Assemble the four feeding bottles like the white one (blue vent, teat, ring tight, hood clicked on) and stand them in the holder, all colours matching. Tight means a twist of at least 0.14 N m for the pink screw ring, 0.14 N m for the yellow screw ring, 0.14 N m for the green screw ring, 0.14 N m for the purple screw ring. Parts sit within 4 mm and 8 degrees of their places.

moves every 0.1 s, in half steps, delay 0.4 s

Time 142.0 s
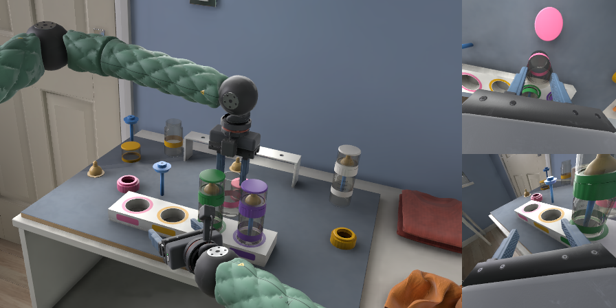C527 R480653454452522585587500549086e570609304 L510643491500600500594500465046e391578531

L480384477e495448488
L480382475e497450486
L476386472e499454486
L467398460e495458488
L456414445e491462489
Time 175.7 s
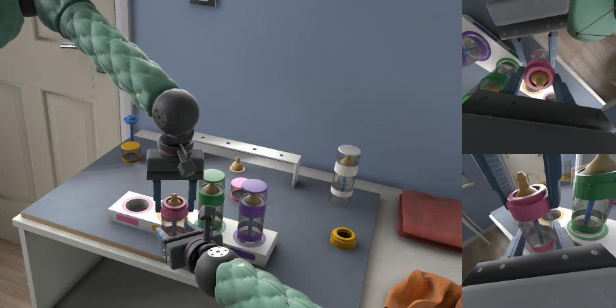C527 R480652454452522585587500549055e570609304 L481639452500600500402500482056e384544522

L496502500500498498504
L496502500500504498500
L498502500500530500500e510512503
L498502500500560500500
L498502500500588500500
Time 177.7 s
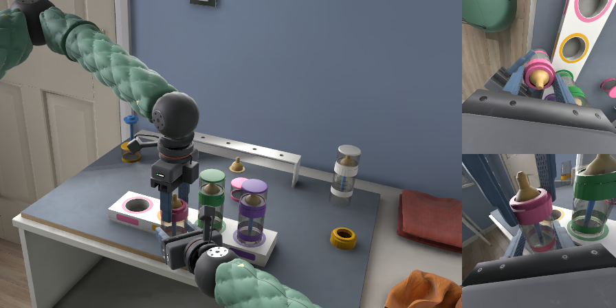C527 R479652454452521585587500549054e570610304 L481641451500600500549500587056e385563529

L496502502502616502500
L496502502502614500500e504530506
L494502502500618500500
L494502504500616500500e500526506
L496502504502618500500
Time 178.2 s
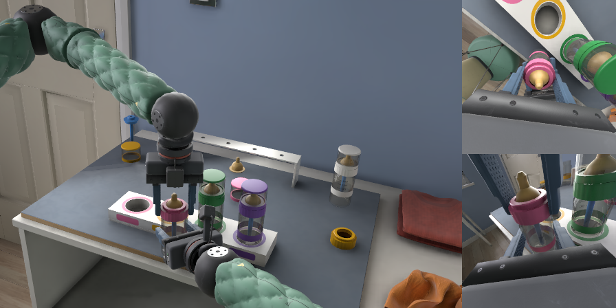C527 R480652454452521585587501549054e570610304 L481641451500600500600500504056e385569531

L496502502502616500500
L498502502502616500500e508528503
L498502502502616500500
L498502502500616500500e506526502
L498502502502598500500
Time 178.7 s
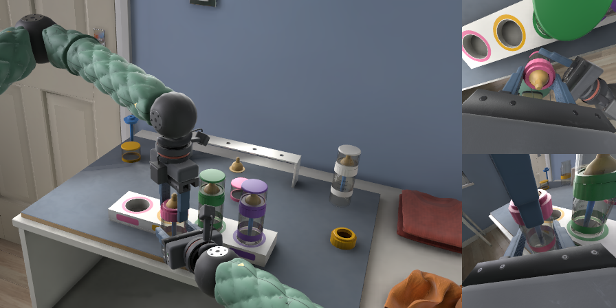C527 R480652454452522585587500549054e570609304 L481641451501600499554499416056e385574532

L498502502502574500500
L496502502502542500500
hold
hold
R498498500498500500490 L498502500502502500512
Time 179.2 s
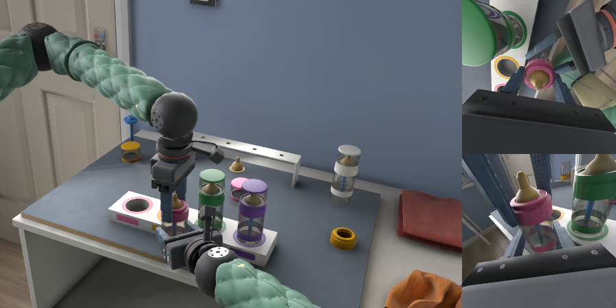C527 R480652454452521585587500549054e570610303 L481641451500600499471499404056e385579533

hold
hold
hold
L496498500500498500500
L496496500500478500500e502496498
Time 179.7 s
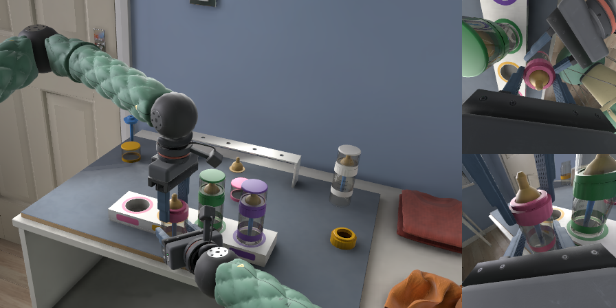C527 R480652454452521585587500549054e570610303 L481641451500600500454500411056e385581533

L498496500500448500500
L498496500500420500500
L498498500500400500500e502490498
L498498500500388500500
L498496500500386500500e502484496
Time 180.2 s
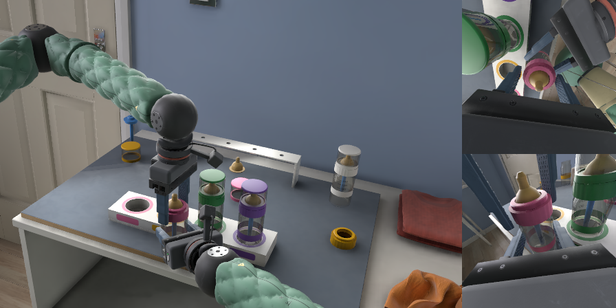C527 R480652454452522585587500549054e570609304 L480642452500600500459500409068e385580533

L498496500500386500500
L498496500500388500500e502484496
L496498498500388500500
L498496500500386500500e502484496
L498498500500388500500
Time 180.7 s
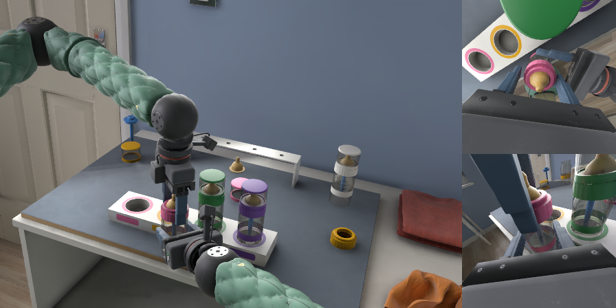C527 R480652454452522585587500549054e570609304 L481641452500600500553500415068e385576533

L498498500500384498500e502482494
L496498500500386498500
L498496500500386500500
L498496500500388500500e504482494
L498496500500386500500
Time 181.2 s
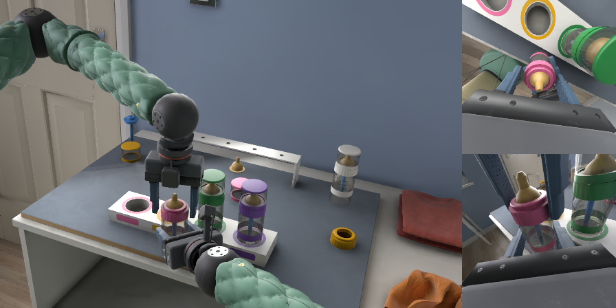C527 R480652454452522585587500549054e570609304 L481641451500600500600500500068e385571531

L496496500500388500500e503478492
L496498500500386500500
L498498500500388500500e505478492
L498498500500386500500
L498496500500388500500
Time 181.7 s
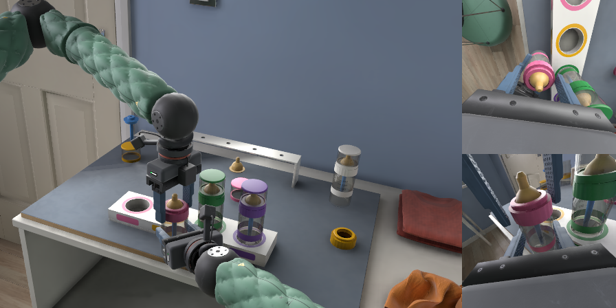C527 R480652454452522585587500549054e570609304 L481641451500600500552500585068e385564530

L498496500500386500500e503474490
L498496500500384500500
L496496500502384500500
L496498500500382500500e507474486
L498498500500380500500
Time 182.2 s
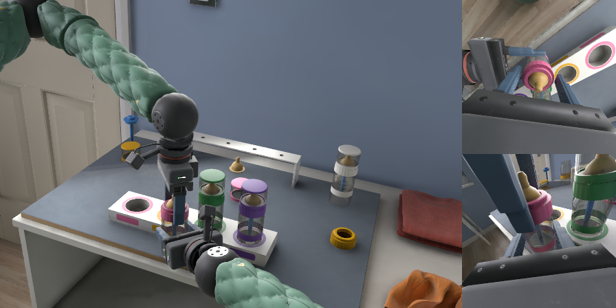C527 R480652454452522585587500549054e570609304 L481641451500600500455500589068e385558528

L498498500500384500500
L498496500500402500500
L496496500500428500485e507482488
L498496500500460500500
hold
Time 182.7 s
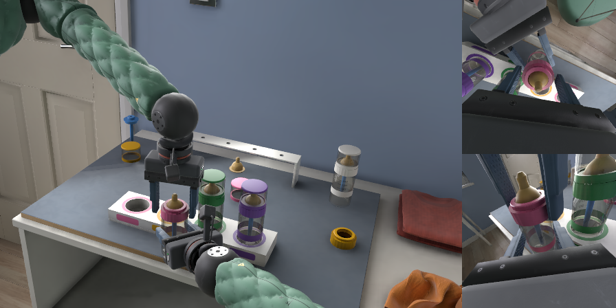C527 R480652454452522585587500549054e570609304 L481641451500600500400500505068e385548524

L496498500500498500500
R498498500
L496498500
R498498500500500500500
hold
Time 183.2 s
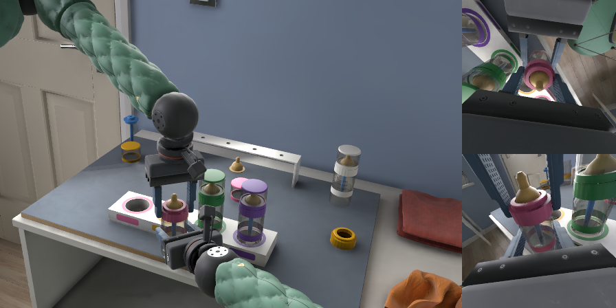C527 R480652454452522585587500549054e570609304 L481641451500600500408500461057e385543522

hold
L496498500500530500500
L496500500500562500500
L496500500500590500500e505538516
L496500500500608500500
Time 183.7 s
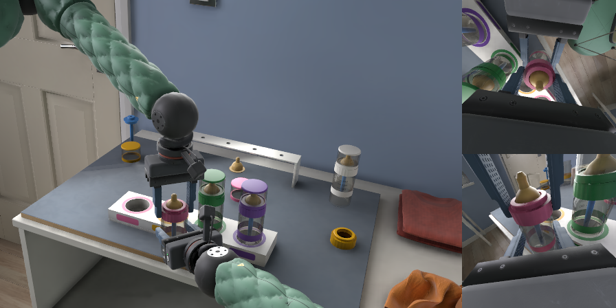C527 R479652454452522585587500549054e570609304 L481641451500600500408500461057e385543522

L496500500500618500500e505542516
L496500500500620502500
L496500500500618502500
L496500500500618500500e503538514
L496500500500616500500
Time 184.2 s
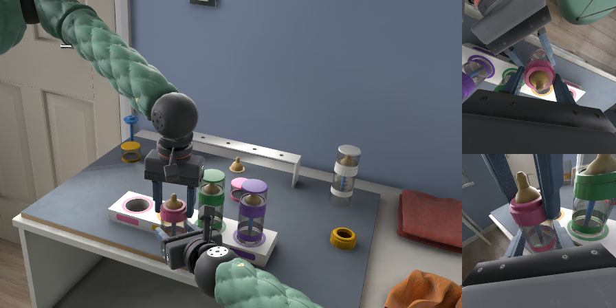C527 R479652454452522585587500549054e570609304 L481641451500600500402500518057e385549524

L494500500500616500500
L496500502500616502500e507540511
L496500502500614502500
L496500502502614500500e505532508
L494500502502614500500
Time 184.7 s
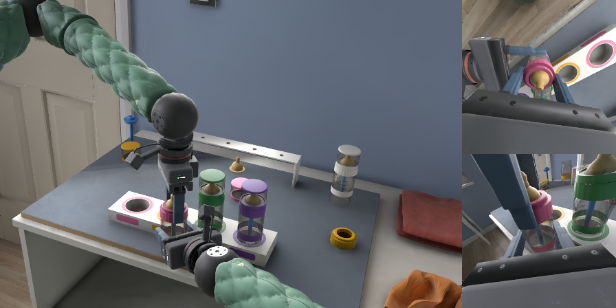C527 R479652454452522585587500549054e570609304 L481641451500600500476500597057e385557528

L496500502500616500500e503532508
L496500502500614500500
L496500502500614500500e504530506
L496500502500612500500
L496500502500616500500e504530506
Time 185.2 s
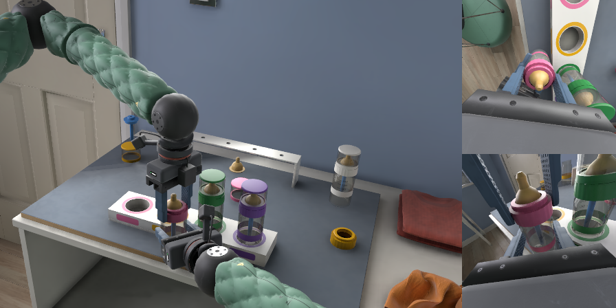C527 R479652454452522585587500549054e570609304 L481641451500600500571500571057e385565530

L496500502500614500500
L498500502500608500500e504524504
L498500502500582500500
L498500502500558500500
L498500502500528500500
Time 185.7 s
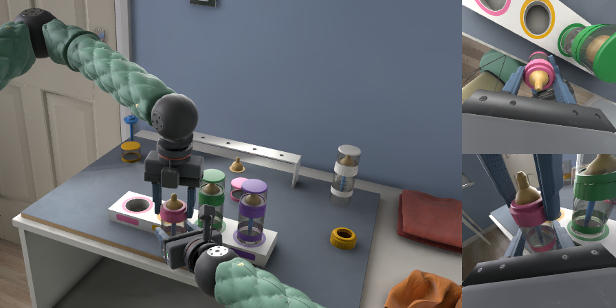C527 R479652454452522585587500549054e570609304 L481641451500600500597500477057e385571531

L498500502500510500500
hold
hold
L498500502500500500490
hold
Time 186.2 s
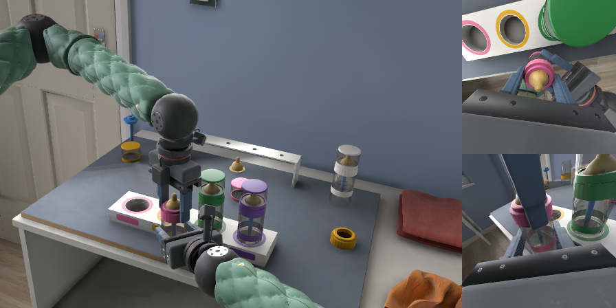C527 R479652454452522585587501549054e570609304 L481641451500600500572500431057e385574532

hold
hold
L498500502500510500500
L498500502500538500500
L498500502500570500500e504518502
L498500502500594500500
